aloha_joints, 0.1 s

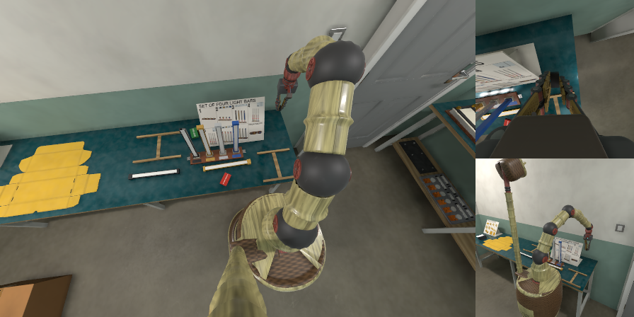R joints 15 29 22 76 0 50 -7, 691 -178 996, 6 -1 -100, -15 -99 0, 19. Torso joints 252. Base. Head -9 64. Camera 40 180 1722, 43 -6 -90, -15 -99 0
[0.266, 0.498, 0.384, 1.328, 0.005, 0.868, -0.116, 0.14, 0.252, 0.000, 0.000, 0.000, -0.151, 1.121]

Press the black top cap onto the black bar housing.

[0.221, 0.387, 0.386, 1.412, 0.012, 0.911, -0.255, 0.07, 0.252, 0.000, 0.000, 0.000, -0.150, 1.121]
